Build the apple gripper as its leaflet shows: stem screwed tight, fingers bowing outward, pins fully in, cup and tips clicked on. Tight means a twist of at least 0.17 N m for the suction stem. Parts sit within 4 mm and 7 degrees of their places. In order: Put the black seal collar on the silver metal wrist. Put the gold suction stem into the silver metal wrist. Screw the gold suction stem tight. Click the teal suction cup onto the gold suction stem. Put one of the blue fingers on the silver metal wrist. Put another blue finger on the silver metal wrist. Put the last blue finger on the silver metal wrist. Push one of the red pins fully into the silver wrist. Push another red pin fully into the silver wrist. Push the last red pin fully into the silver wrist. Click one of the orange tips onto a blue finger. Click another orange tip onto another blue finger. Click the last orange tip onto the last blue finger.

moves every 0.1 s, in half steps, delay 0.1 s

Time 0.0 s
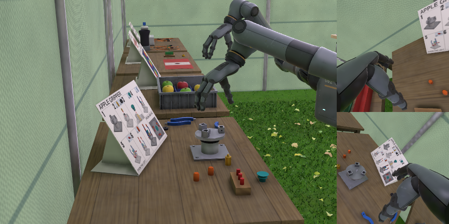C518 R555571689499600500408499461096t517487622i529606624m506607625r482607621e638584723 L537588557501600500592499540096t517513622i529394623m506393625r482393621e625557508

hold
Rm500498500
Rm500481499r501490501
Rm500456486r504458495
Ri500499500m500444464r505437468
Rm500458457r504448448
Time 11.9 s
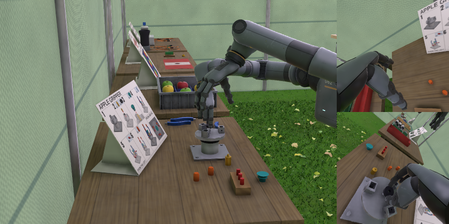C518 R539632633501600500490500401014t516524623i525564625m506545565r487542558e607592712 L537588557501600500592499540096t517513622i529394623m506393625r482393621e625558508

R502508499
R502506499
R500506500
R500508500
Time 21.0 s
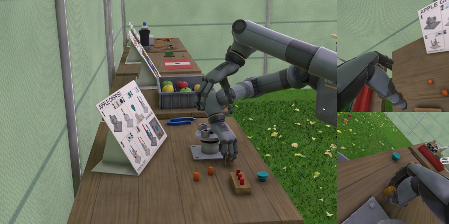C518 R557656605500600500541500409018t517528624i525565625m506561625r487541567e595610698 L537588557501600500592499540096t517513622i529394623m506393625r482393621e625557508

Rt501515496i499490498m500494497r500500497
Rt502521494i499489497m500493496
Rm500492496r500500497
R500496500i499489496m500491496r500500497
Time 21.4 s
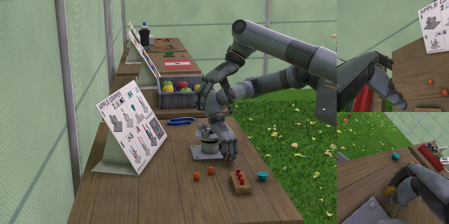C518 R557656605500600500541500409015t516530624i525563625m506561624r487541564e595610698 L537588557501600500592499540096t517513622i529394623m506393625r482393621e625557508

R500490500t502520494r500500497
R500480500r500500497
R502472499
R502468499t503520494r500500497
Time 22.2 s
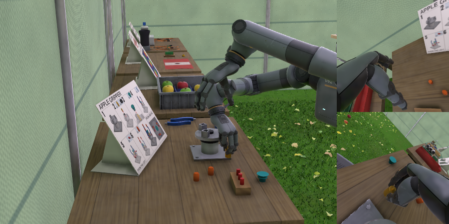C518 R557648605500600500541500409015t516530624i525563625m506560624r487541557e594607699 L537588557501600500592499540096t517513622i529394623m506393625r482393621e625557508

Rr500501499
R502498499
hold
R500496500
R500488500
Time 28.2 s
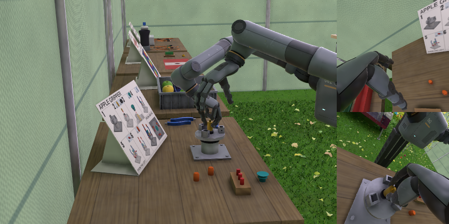C518 R541631634502600502591499459015t516530623i525563625m506560624r486542556e585554687 L537588557501600500592499540096t517513622i529394623m506393625r482393621e625557508

R502498499500602500500
R502498499498602501500
R502498499498602501500
R502498499498600501500
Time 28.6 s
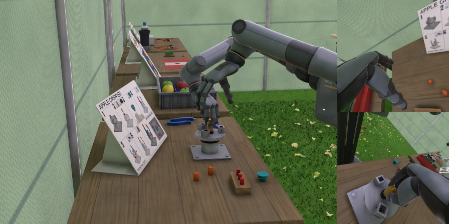C518 R541631634502600500537499407015t516530623i525563625m506560624r486542556e600556702 L537588557501600500592499540096t517513622i529394623m506393625r482393621e625557508

R502498499500598500500
R500500500500594500500t505526491
R500500500500586500500
R500498500500580500500e552522525
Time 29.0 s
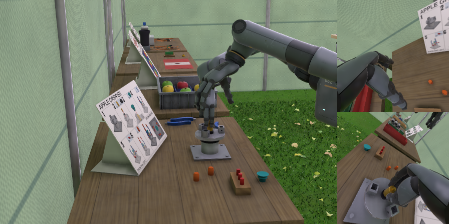C518 R541631634501600497468498405015t516530623i525563625m506560624r486542556e615561712 L537588557501600500592499540096t517513622i529394623m506393625r482393621e625557508

R500498500498576501500
R499498498499570502500
R499498498501562502500
R499498498501538502500
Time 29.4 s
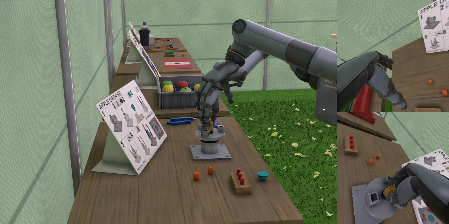C518 R542631633500600496425497434015t517530624i525563625m506560624r486542556e621563714 L537588557501600500592499540096t517513622i529394623m506393625r482393621e625557508

hold
hold
Rt504525491i499485495m500489495
Rt502512497i499493498m500495498
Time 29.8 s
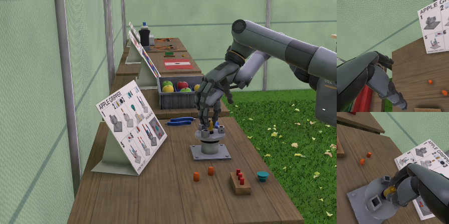C518 R542630633499600495418497443018t516528624i525564625m506561625r486542556e622563715 L537588557501600500592499540096t517513622i529394623m506393625r482393621e625557508

Rt500499500i500501500m500500501
Rm500501500
Rt500499500i500502500m500502500
Rt500499500i500502500m500502499
Rt500498500i500503500m500503500
Rt501495500i500505500m500507500r500499504
Rt501496499r500499505
Rt501498500r500500506
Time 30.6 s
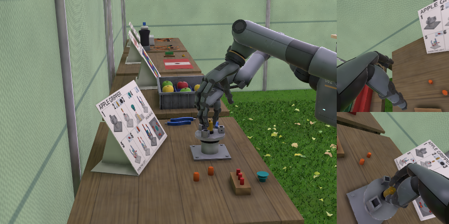C518 R542630632499600496418497442027t517524624i525568625m506567625r487542558e622563714 L537588557501600500592499540096t517513622i529394623m506393625r482393621e625557508

Rt500501500r500499506
Rt500501500r500499505
hold
R500500500500482500500
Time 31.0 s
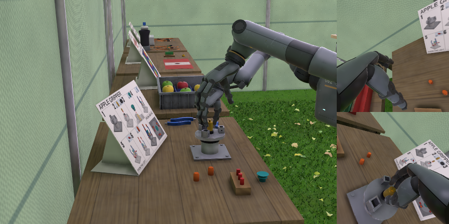C518 R542630633499600496418497442029t517524624i526570625m506569625r487541565e622563714 L537588557501600500592499540096t517513622i529394623m506393625r482393621e625557508

R500502500502454499500r500500501
R500500500502432499500
R500498500500426500500
R499498498500422500500
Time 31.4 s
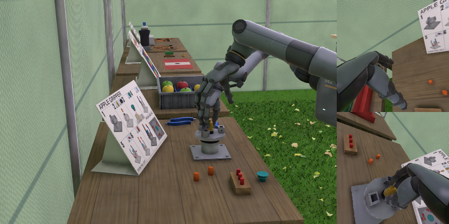C518 R541631633500600497443497418029t517524624i526570625m506569625r487541567e618562713 L537588557501600500592499540096t517513622i529394623m506393625r482393621e625557508

R499498498500416500500
R499498498499408498500
R499498498499402498500
R499498496500394500500e412468432
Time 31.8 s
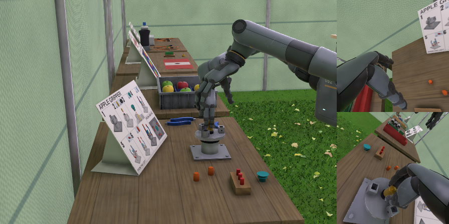C518 R541631634501600498502498400029t517524624i526570625m506569625r487541567e604557706 L537588557501600500592499540096t517513622i529394623m506393625r482393621e625557508

R501500498500390500500
R499498498502388499500
R502502499504388499500
R500502500504388499500e438498423
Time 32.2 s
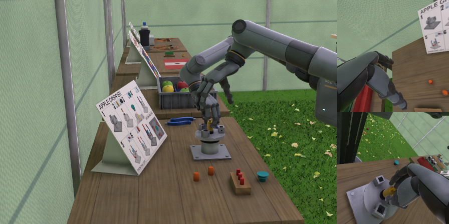C518 R541631634502600500573499432029t517524624i526570625m506569625r487541567e588554690 L537588557501600500592499540096t517513622i529394623m506393625r482393621e625557508

R501502502504388499500
R500500500504390501500e464498441
R502502501502390501500
R502500501502388501500e484494465
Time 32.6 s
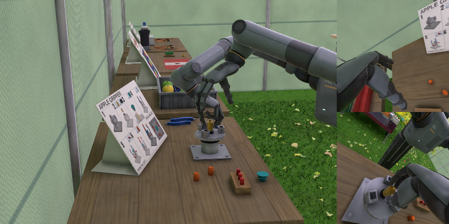C518 R541631634501600501600499507029t517524624i526570625m506569625r487541567e579554678 L537588557501600500592499540096t517513622i529394623m506393625r482393621e625557508

R501500502504396501500
R499498502504412501500
R501500502502436501500t500505500i499494500m500494500
R500500500502468501500
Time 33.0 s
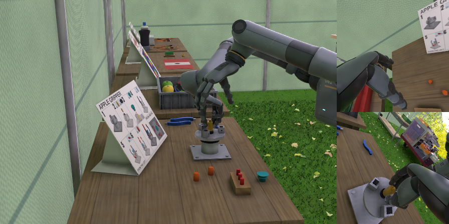C518 R541631634500600502571498570029t517524624i526570625m506569625r487541567e579554676 L537588557501600500592499540096t517513622i529394623m506393625r482393621e625557508

Rt500505500i499494500m500494500
Rt500504500i500498500m500494500
R500500500501500502500t500502500m500494500
Rt500499500i500499499m500497500
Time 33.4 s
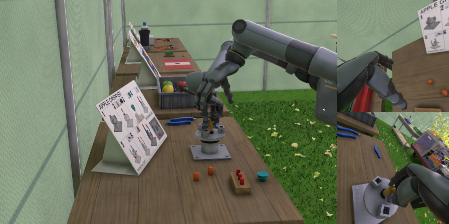C518 R541631634500600503565498576019t517528624i525565625m506562625r487541567e578553675 L537588557501600500592499540096t517513622i529394623m506393625r482393621e625557508

Rt501509498i499492498m500496498r500500499
Rt502519494i499488496m500492495r500500497
Rt502520494
Ri499488497m500492496r500500497
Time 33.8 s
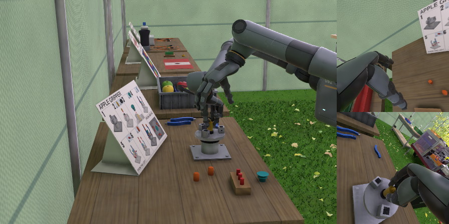C518 R541631634499600503565498576015t517530623i525563625m506560624r487541564e579553676 L537588557501600500592499540096t517513622i529394623m506393625r482393621e625557508

R500500500500512500500t502519494r500500497e499496496
R500500500500538500500r500500497
R498500501500564500500t502520493i499488496m500491496r500500497
R500500500498586499500t503521493r500500497e502504508
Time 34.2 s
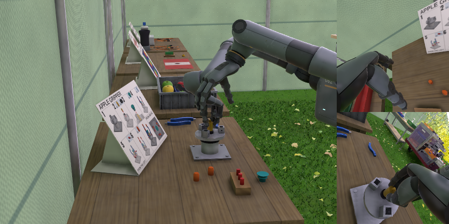C518 R541631634499600504582498557015t516530623i525563625m506560624r487541561e578554675 L537588557501600500592499540096t517513622i529394623m506393625r482393621e625557508

R500500500498598499500t504522493i499487496m500490496
R500500500500602500500t504525491i499486495m500489495r500501497
R500500500500602500500i499485495e523500539
R500500500498602501500t505526490m500489495
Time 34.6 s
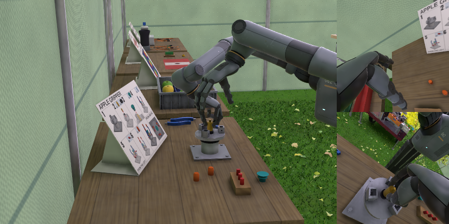C518 R541631634501600503599499486015t516530623i525563625m506560624r487541557e581554681 L537588557501600500592499540096t517513622i529394623m506393625r482393621e625557508

R500500500498602501500r500501499
R502500499498602499500e552498565
R502500501498600499500
R502498499500600500500
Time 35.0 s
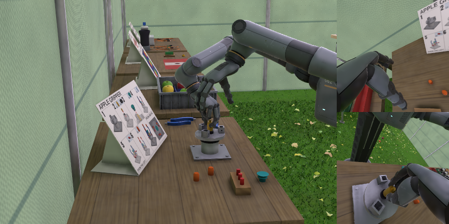C518 R541631634502600500562499421014t516530623i525563625m506560624r486542556e592554694 L537588557501600500592499540096t517513622i529394623m506393625r482393621e625557508

R502500499500600500500
R502500501498602501500
R502500501500600500500
R502500499500592500500
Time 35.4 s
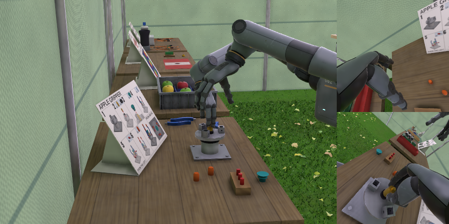C518 R541631634502600498492498400014t516530623i525563625m506560624r486542556e608558708 L537588557501600500592499540096t517513622i529394623m506393625r482393621e625557508

R502500499501584502500
R502500499501576502500e552524525
R502500499501566502500
R501500498501538502500
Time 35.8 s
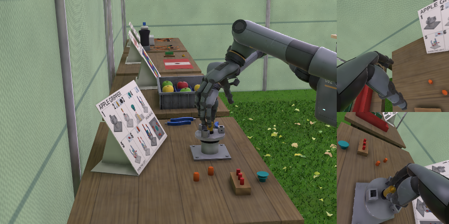C518 R541631633500600496440497420014t516530623i525563625m506560624r486542556e620563714 L537588557501600500592499540096t517513622i529394623m506393625r482393621e625557508

R501500498501514502500
hold
hold
Rt504520493i499489496m500492496
Rt501507498i500496499m500497499
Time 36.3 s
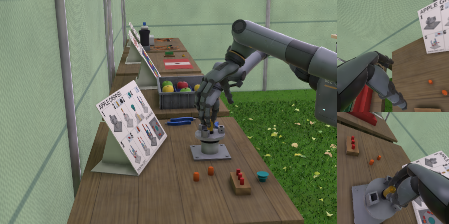C518 R541631633500600495435496424015t516530623i525563625m506560624r486542556e621563714 L537588557501600500592499540096t517513622i529394623m506393625r482393621e625557508

Rt500499500i500501500m500501500
Rt500499500m500501500
Rt500499500i500502500m500502500
Rt500499500i500503500m500502500
R500500500t501496500i501506500m500507500r500499502
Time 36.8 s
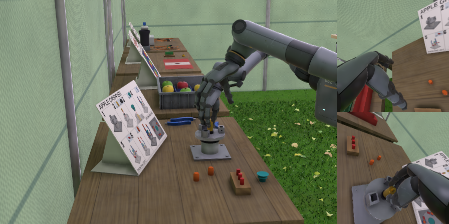C518 R541631633499600496435496424019t515527623i525564625m506562625r486542556e621563714 L537588557501600500592499540096t517513622i529394623m506393625r482393621e625557508

Rt501495500m500508500r500499505
Rt501496500m500506500r500499505
Rt501499500r500499506
R500500500500496500500r500499505
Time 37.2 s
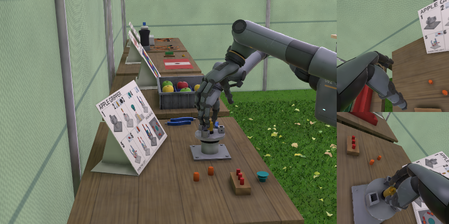C518 R541631633499600496435497424031t516523623i526570625m506570625r487541561e620563714 L537588557501600500592499540096t517513622i529394623m506393625r482393621e625557508

R500500500500472500500t500501500i500499500r500499504
R500500500502446499500t500501500r500500503
R500500500502428499500
R498498499500420500500
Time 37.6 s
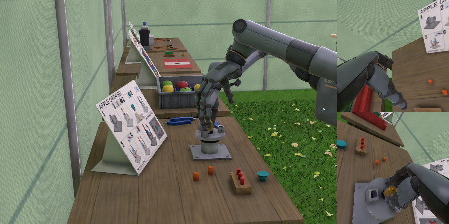C518 R541631633500600497457498410030t517524623i526569625m506570625r487540566e615561712 L537588557501600500592499540096t517513622i529394623m506393625r482393621e625557508

R498498499498410501500
R499498498500402500500
R501498496499398498500
R501498496501398498500e416478427
